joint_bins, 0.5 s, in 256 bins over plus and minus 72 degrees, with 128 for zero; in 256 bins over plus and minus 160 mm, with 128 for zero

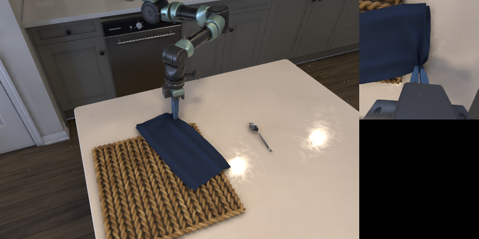R joints -39 96 91 99 -96 -88 32, 488 -80 22, -1 0 -100, -100 3 1, 3. Torso joints 537. Camera 1150 -335 666, -67 28 -69, 38 93 1

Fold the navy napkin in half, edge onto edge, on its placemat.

128 129 127 128 127 127 128 53 128
